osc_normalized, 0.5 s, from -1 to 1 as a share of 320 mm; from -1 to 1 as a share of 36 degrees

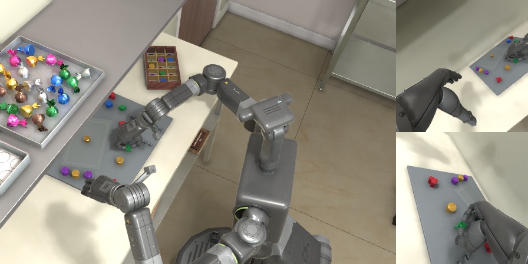R 549 -110 36, 1 0 -100, 87 49 1, 7, tips 17 31 106, 18 62 108, 6 44 67, -10 41 60, -21 39 55. L 495 240 266, 6 -17 -98, -94 33 -11, 96, tips 15 12 123, 21 -106 124, 4 -106 125, -13 -107 122, -28 -104 102. Base. Camera 217 907 1495, 5 -63 -77, -96 -24 13

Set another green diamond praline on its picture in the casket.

[0.023, -0.175, 0.122, 0.015, -0.017, -0.134, 0.90, 0.000, 0.000, 0.000, 0.000, 0.000, 0.000, 0.000, 0.003, -0.002, -0.003, 0.002, -0.005, 0.000, 0.002, -0.003, 0.000, 0.001, 0.000, 0.000, 0.000, 0.000, -1.00, 0.000, 0.000, 0.000, 0.000, 0.000, 0.000, 0.000, 0.000, 0.000, 0.000, 0.000, 0.000, 0.000, 0.000, 0.000, 0.000, 0.000, 0.000]
